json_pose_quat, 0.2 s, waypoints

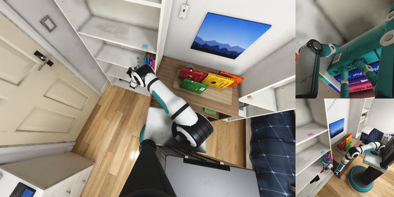R 674 369 43, 98 -13 -17, -13 -99 0, 49, tips 0 -33 146, 109 -35 133, 19 25 146, -20 26 146, -113 -37 129. Base. Camera -3 199 904, 36 5 -93, 16 -99 0
{"arm": {"position": [0.674, 0.369, 0.043], "rotation": [0.043, 0.763, -0.048, 0.643], "gripper": 0.049, "thumb": [0.000, -0.033, 0.146], "index": [0.109, -0.035, 0.133], "middle": [0.019, 0.025, 0.146], "ring": [-0.020, 0.026, 0.146], "little": [-0.113, -0.037, 0.129]}, "base": [0.000, 0.000, 0.000]}

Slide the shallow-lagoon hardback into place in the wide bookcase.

{"arm": {"rotation": [0.042, 0.763, -0.047, 0.643], "gripper": 0.050, "index": [0.112, -0.036, 0.130], "middle": [0.019, 0.028, 0.148]}}
